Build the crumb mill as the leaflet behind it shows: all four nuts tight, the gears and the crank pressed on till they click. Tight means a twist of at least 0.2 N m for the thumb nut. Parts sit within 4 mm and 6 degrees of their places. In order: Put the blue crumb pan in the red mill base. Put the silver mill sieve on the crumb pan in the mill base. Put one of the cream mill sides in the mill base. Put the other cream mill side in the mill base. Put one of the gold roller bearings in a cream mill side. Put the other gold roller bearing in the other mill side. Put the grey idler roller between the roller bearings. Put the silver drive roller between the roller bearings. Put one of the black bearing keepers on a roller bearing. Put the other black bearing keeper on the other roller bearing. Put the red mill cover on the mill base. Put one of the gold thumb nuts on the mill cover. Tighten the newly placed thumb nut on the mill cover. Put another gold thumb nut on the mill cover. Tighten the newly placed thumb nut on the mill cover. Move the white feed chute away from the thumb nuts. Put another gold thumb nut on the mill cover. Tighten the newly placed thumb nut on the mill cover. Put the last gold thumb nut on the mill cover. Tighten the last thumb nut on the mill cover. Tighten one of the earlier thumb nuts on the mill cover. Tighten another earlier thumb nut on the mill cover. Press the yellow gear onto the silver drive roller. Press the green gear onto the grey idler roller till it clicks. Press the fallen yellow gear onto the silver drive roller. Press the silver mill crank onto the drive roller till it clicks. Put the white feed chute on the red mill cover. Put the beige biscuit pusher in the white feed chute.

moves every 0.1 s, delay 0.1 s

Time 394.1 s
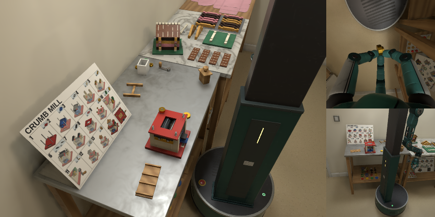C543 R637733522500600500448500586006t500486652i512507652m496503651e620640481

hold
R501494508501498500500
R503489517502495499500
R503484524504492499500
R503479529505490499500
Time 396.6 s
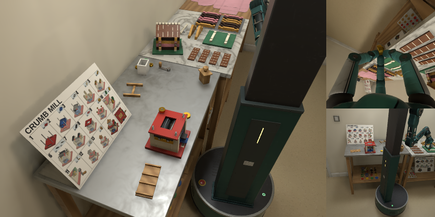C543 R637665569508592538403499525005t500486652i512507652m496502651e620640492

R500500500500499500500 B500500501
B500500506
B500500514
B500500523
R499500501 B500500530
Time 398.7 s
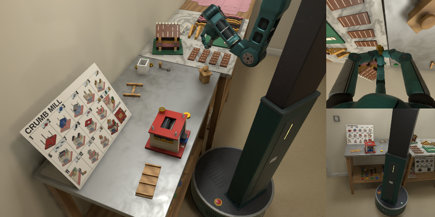C543 R554665551478592532417499445005t500486652i512507652m496502651e599640486

B500500579
B500500575
B500500572
B500500568
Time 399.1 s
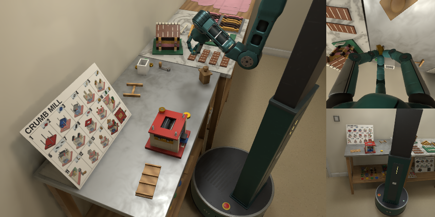C543 R534665532470592525434499425005t500486652i512507652m496502651e595640481

R501500500 B500500563
B500500558
B500500552
B500500545
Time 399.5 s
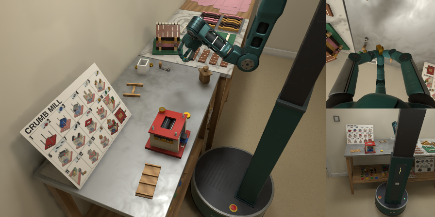C543 R525665518466592520447499415005t500486652i512507652m496502651e592640477

B500500539
R500500501 B500500532
B500500525
B500500517
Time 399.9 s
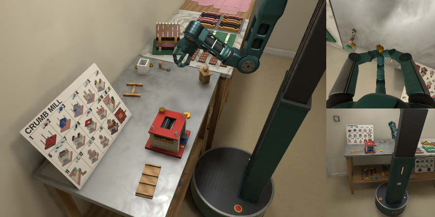C543 R520665508465592516457499410005t500486652i512507652m496502651e591640475

B500500510
hold
R501500501
hold
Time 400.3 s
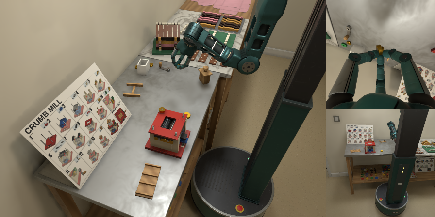C543 R519665505464592515459499409005t500486652i512507652m496502651e591640474

hold
hold
hold
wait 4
R498498502505500501500
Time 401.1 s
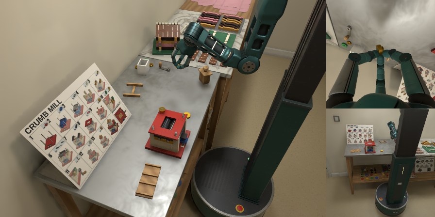C543 R519665505464592515459499409005t500486652i512507652m496502651e591640474

R495499504509500501500
R492509506511500501500
R489521509513500502500
R488530511513499502500
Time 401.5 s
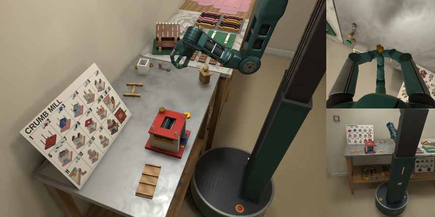C543 R516667508463589527459510409005t500486652i512507652m496502651e593640474

R487534511512499502500
R488534510511500502500
R490532508510500502500
R492529506509500502500
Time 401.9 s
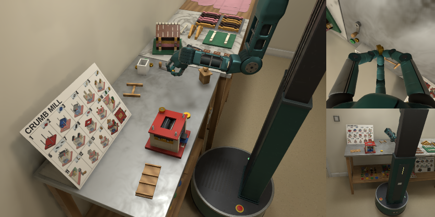C543 R511682513460582542459525412005t500486652i512507652m496502651e592640474

R495525505508500501500
R497521504506500501500
R498517502505500501500
R499515501
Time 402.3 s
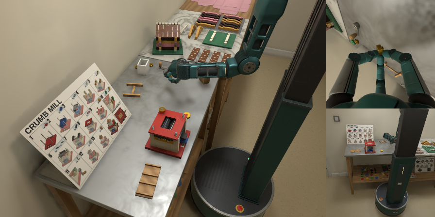C543 R509692515459576551458534416005t500486652i512507652m496502651e589640473

R500514500
R501514500500500500500
R500512500
R500510500
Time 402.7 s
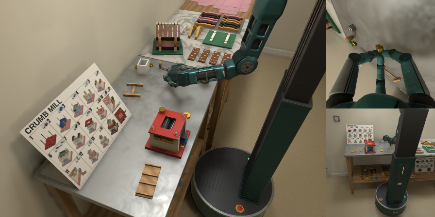C543 R509699516459575552458535416004t500487652i512507652m497502650e587640473

R500507500t500502499i496497497m499500500
hold
R500501500
Ri496497498m501499499
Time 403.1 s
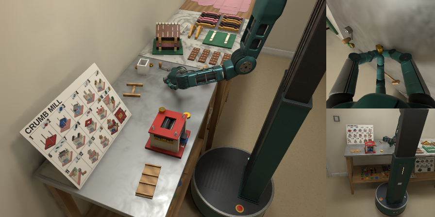C543 R508701516459575552458535416005t500486652i513507652m497502650e586640473

hold
hold
Rt500501500i498499499
Rt500499500i500500499m500500501
